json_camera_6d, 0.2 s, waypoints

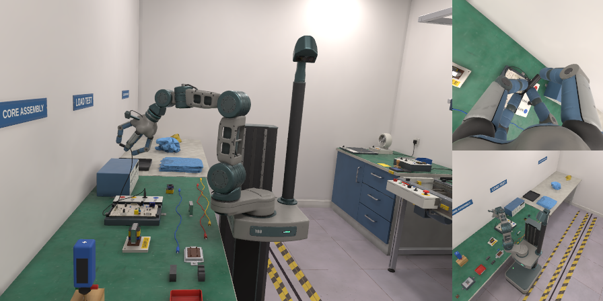R -399 -15 1370, -64 72 27, 8 -29 95, 2, tips 0 -12 158, 44 0 158, 0 10 157, -33 0 157. Base. Camera 607, 6 -98 -18
{"arm": {"position": [-0.399, -0.015, 1.370], "rotation": [-0.763, -0.633, -0.126, 0.083, -0.289, 0.954], "gripper": 0.002, "thumb": [0.000, -0.012, 0.158], "index": [0.044, 0.000, 0.158], "middle": [0.000, 0.010, 0.157], "ring": [-0.033, 0.000, 0.157]}, "base": [0.000, 0.000, 0.000]}

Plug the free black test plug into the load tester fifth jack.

{"arm": {"position": [-0.370, -0.037, 1.390], "rotation": [-0.753, -0.632, -0.183, 0.035, -0.316, 0.948], "gripper": 0.000, "thumb": [0.000, -0.005, 0.155], "index": [0.043, 0.000, 0.158], "middle": [0.000, 0.003, 0.153], "ring": [-0.033, 0.000, 0.158]}, "base": [0.000, 0.000, 0.000]}
